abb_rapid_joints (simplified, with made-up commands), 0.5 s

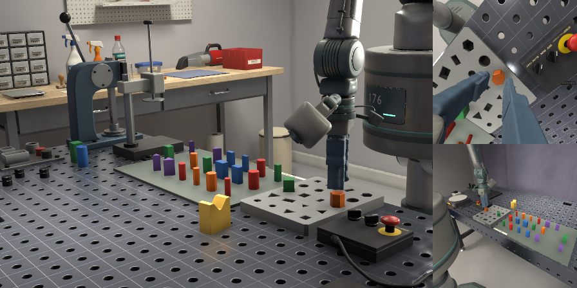R joints -27 55 109 1 14 73, 483 228 77, 2 1 -100, 74 68 2, 31. Torso joints 404. Base. Camera 1148 1090 425, -41 -88 -24, -90 43 -4
MoveAbsJ [-26.6,55.5,108.7,1.2,14.4,72.9], v10, fine, tool0;
g_MoveTo 30.7;
Set_torso [403.5];
Set_base [0.0,0.0,0.0];

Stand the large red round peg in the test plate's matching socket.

MoveAbsJ [-16.3,50.6,111.4,1.5,17.0,56.6], v200, fine, tool0;
g_MoveTo 34.7;
Set_base [0.3,-0.1,0.0];
